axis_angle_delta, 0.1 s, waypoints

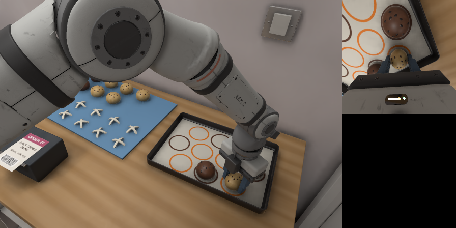R 608 -337 21, -1 0 -100, -42 -91 0, 46. Base. Camera 182 -363 558, 68 37 -63, 50 -86 4

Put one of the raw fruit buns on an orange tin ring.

position: -0.1 0.1 -0.2; rotation: -0.20 -0.26 0.94 0.6; gripper: 6.4
base: 0.0 0.0 0.0
